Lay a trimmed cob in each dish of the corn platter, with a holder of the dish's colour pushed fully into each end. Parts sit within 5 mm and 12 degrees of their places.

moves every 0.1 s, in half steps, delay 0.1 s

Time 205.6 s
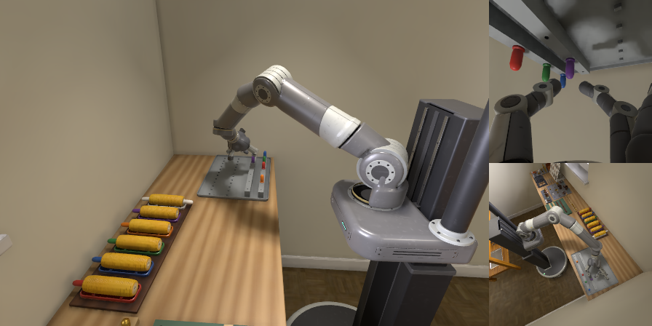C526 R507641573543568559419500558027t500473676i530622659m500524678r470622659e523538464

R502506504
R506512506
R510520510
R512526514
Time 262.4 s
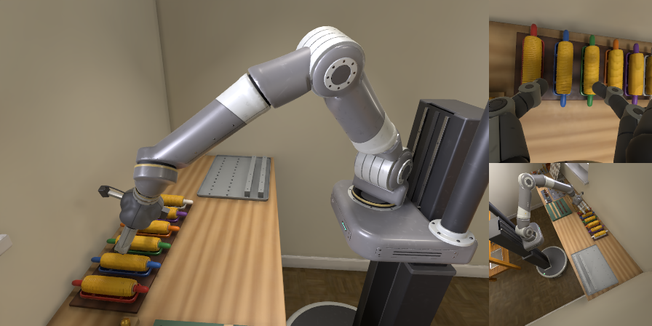C526 R424623396455586526510476597069t500453676i530624657m500545678r470625657e540513381

R449502527
R472508509
R490504502
hold
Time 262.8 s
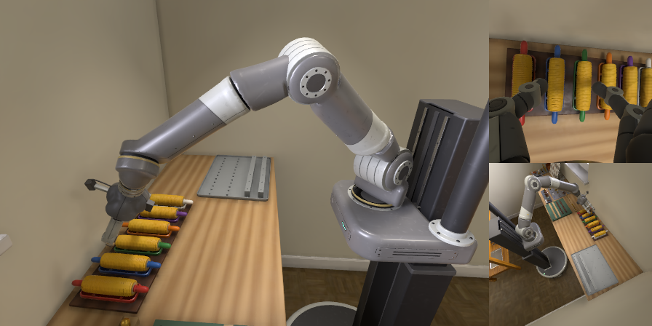C526 R414624401456586526510476597070t500453676i530624657m500545678r470625657e532518387

hold
hold
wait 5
R500500498
hold
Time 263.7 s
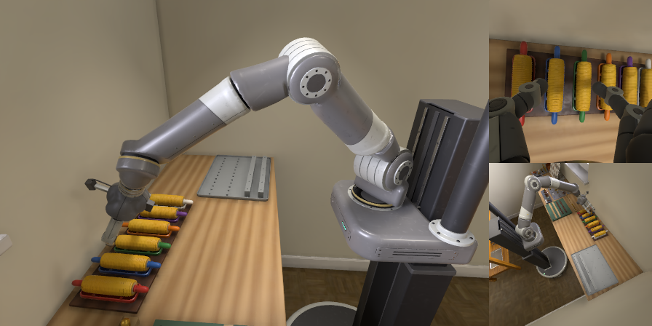C526 R414624401455586526510476597070t500453676i530624657m500545678r470625657e532518387

hold
hold
hold
hold
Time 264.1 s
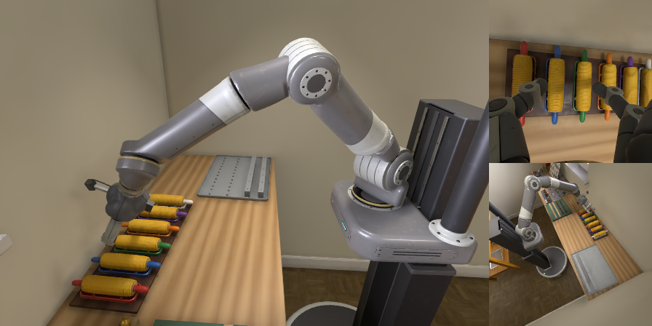C526 R414624401455586526510476597070t500453676i530624657m500545678r470625657e532518387

R500500502
